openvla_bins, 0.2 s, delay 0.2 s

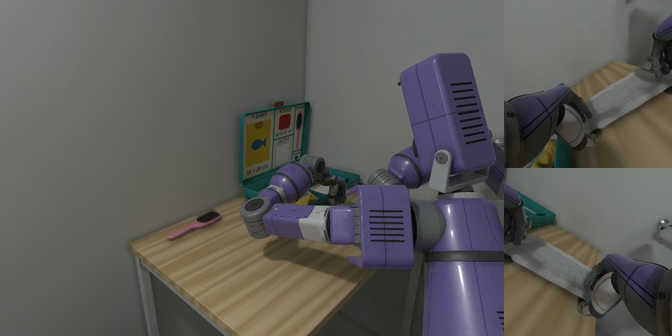R 454 173 1077, 7 88 47, 71 -37 59, 31, tips 15 24 125, 21 70 126, 4 70 125, -12 70 121. L 325 131 1205, 19 91 36, -71 38 -59, 31, tips 15 -24 124, 21 -70 125, 4 -70 125, -12 -71 121. Base. Camera 581, -2 -94 -33

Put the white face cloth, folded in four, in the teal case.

129 121 130 126 114 122 90 128 127 128 128 128 128 128 128 128 128 128 128 121 124 122 130 126 128 93 128 130 128 128 128 128 128 127 128 128 126 128 128 128 128
